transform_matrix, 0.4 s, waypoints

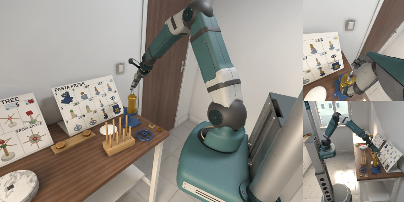R 604 -275 1136, 30 33 -90, 39 -90 -20, 70, tips 15 4 124, 24 89 125, 7 90 125. Base. Camera 77 519 1528, 39 -80 -45, -88 -47 8
matrix: 0.871 0.392 0.296 0.604 0.290 -0.897 0.333 -0.275 0.396 -0.204 -0.895 1.136; gripper: 0.070; thumb: 0.015 0.004 0.124; index: 0.024 0.089 0.125; middle: 0.007 0.090 0.125
base: 0.000 0.000 0.000

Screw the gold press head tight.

matrix: 0.771 0.546 0.328 0.604 0.504 -0.838 0.210 -0.274 0.389 0.003 -0.921 1.108; gripper: 0.071; middle: 0.007 0.089 0.125
base: 0.000 0.000 0.001
